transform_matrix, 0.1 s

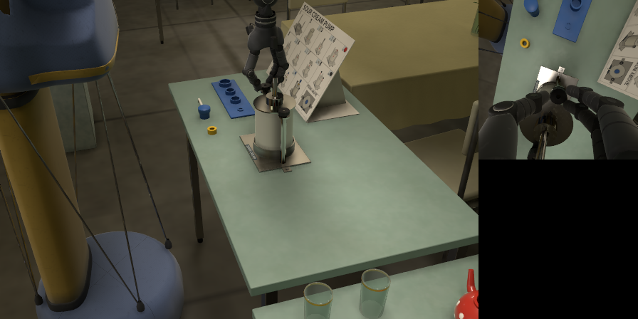R 595 -84 189, 0 0 -100, 91 41 0, 26, tips 0 -27 177, 15 23 178, -15 20 178. Base. Camera 336 -1520 876, 10 83 -55, 99 -14 -3
matrix: -0.410 0.912 -0.002 0.595 0.912 0.410 0.002 -0.084 0.003 -0.001 -1.000 0.189; gripper: 0.026; thumb: 0.000 -0.027 0.177; index: 0.015 0.023 0.178; middle: -0.015 0.020 0.178
base: 0.000 0.000 0.000

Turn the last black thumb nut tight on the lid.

matrix: -0.710 0.705 -0.004 0.594 0.705 0.710 0.002 -0.083 0.004 -0.001 -1.000 0.191; gripper: 0.031; index: 0.015 0.026 0.178; middle: -0.015 0.025 0.178
